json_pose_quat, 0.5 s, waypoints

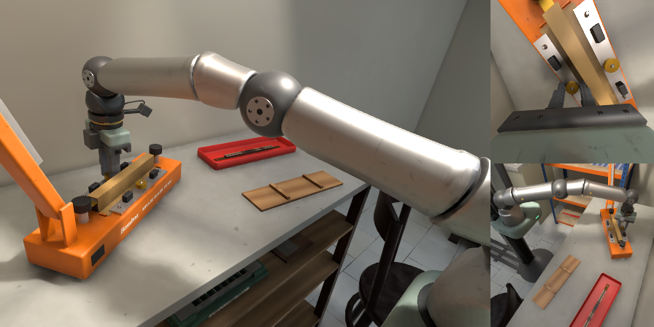R 739 233 84, 2 0 -100, -100 -6 -2, 28. Base. Camera 107 484 465, 59 -67 -45, -70 -71 13
{"arm": {"position": [0.739, 0.233, 0.084], "rotation": [0.006, -0.729, 0.685, -0.005], "gripper": 0.028}, "base": [0.000, 0.000, 0.000]}

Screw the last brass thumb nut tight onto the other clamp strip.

{"arm": {"position": [0.740, 0.232, 0.085], "rotation": [0.002, -0.981, 0.192, -0.009]}, "base": [-0.001, 0.000, 0.000]}
